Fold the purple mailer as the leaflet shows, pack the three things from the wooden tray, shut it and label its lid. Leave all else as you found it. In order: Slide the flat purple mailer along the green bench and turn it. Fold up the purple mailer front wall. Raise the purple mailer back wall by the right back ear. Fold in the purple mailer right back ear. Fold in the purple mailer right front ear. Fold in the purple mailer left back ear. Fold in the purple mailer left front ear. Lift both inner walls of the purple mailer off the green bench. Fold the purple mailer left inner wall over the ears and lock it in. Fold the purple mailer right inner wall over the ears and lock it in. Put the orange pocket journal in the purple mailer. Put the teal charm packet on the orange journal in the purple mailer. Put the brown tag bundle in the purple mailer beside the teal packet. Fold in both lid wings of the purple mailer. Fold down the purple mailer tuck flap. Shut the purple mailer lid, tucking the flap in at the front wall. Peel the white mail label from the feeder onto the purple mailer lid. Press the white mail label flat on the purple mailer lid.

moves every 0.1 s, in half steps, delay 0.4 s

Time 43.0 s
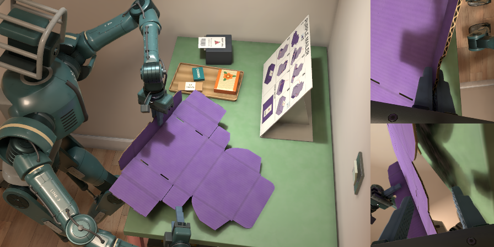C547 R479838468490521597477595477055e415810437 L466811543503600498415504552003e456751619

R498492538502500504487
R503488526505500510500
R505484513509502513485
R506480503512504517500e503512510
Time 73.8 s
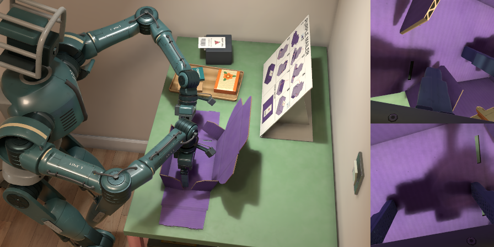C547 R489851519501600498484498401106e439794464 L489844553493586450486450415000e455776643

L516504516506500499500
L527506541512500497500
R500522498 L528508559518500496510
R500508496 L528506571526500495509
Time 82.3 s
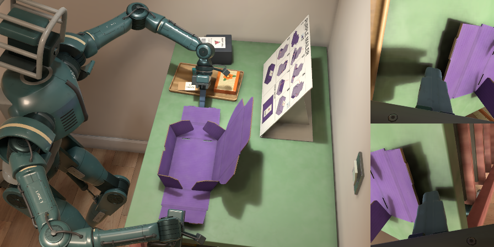C547 R482850463510582556487557419000e401800425 L504847596491582444487443419000e444783659

R503464530494500501500 L495464468506502499500e507470489
R503460532490500501500 L495460470510500499500e509468487
R503458532486500503500 L497458470514500499500e510468483
R505458532484500504500e525472509 L497458468516500498500
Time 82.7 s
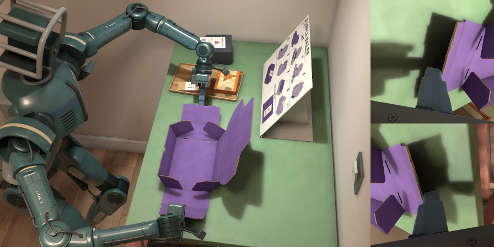C547 R482844468510579560487561422000e402799425 L503842592491580440487439421000e444782659

R505458530482500504500e527466511 L497456468518500496500
R504460534482500504500 L494460464518500496500
R504464540484500504500 L492466461516500498500
R507470544484500504500 L493468456516500498500
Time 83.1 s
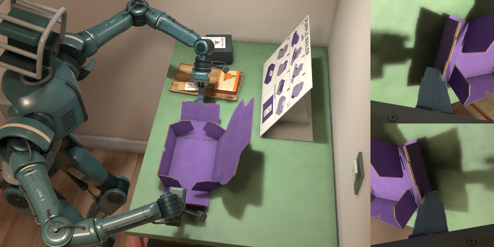C547 R483835474509584554486555417000e405796426 L502833585491584447486446417000e446775656

R507474546484500502500 L493472454516500496500
R507478546486500501500 L493478454516500496500
R507484546484500504500 L493484456516500498500e515466452
R509490543484500504500 L493488456516500498500
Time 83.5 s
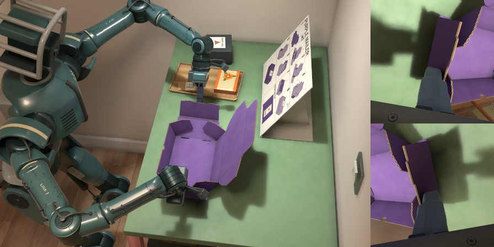C547 R484827482507590542485543411000e412789430 L501824578493591458486458411000e449768650

R509494543484500504510 L493492456516500496510
R506500540484500504507 L494500458514500497507
R506504538486500501509 L494504462512500499512
R506506534490500501500 L494508466510500499500
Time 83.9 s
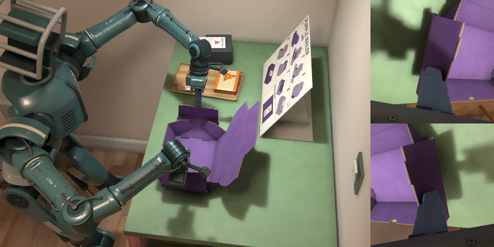C547 R486822492505595530484531406000e420785436 L500819568495595470485470406000e452761640

R505508532492500501505 L495510470508500499511
R505508524494500501500 L496508478506500499500
R504506516 L498506484504500500504
R501504508
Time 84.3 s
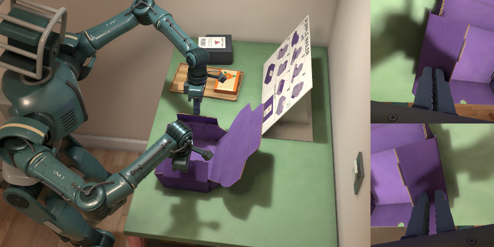C547 R487821500504598519484519403010e428782444 L498819559497598481484481403004e455757630

R500502502500500500500 L500502500502500498509
L501504506502500498500
L501504508502500500509
L501506508504500500500
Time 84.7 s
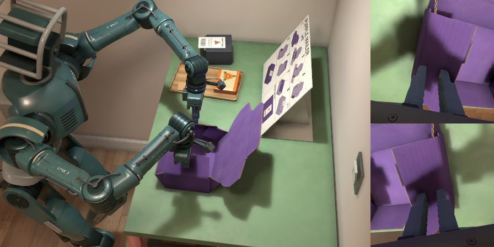C547 R489822506503599514484514402015e431781448 L497820554497599486484486402019e457756623

L501506508504500500505
hold
L501504506
hold
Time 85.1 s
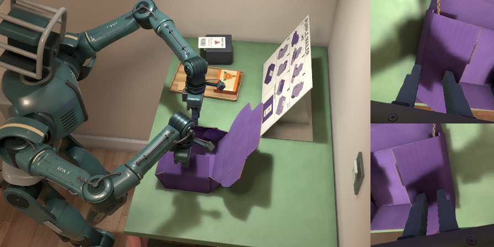C547 R489823506503599514484514402015e431781449 L497821555498599488484488402036e457756623

hold
hold
R499498492
R496496482
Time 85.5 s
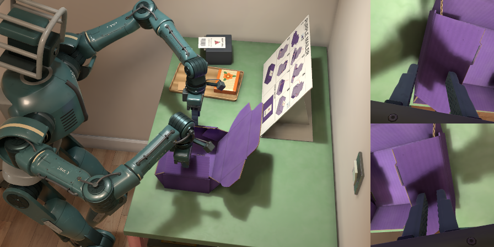C547 R489823506503599514484514402015e431781449 L498821556499599489484489402041e457756624

R494494466
R493494454
R492498449
R490502449e477498472
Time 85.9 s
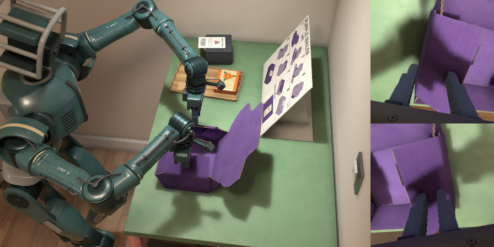C547 R488822505503599514484514402015e431781448 L498821556499599489484489402041e457756624

R491506451e477496474
R493508450
R493506454498496500500
R494502462498492500507
